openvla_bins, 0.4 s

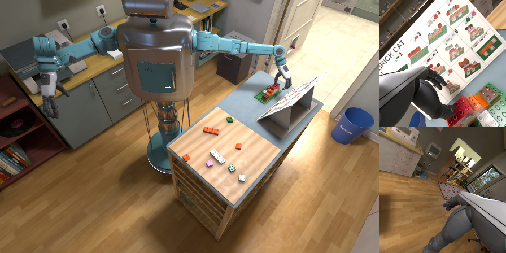R -522 -89 898, 1 60 80, -8 80 -60, 96, tips 15 -12 123, 21 106 124, 4 106 125. L 591 -270 1440, 0 60 80, -64 -61 46, 52, tips 15 -13 124, 24 -80 125, 6 -80 125. Base. Camera 1099, -1 -61 -80

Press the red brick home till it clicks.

128 128 128 128 128 128 255 128 128 128 128 128 128 128 128 128 129 138 138 128 128 128 138 128 127 128 128 128 128 128 128 128 128 128 128
